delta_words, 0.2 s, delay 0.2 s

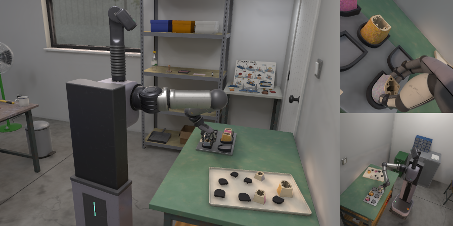R 225 637 1380, 4 99 11, 95 -1 -30, 30, tips 13 16 105, 20 59 105, 6 59 105, -9 36 47. Base. Camera 1505, 1 33 94, 100 -2 0

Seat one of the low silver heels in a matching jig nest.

R right 1 down 6 away 2 tipnear 6 tipleft 2 close 15t502522495i499490497m499489496r500500500
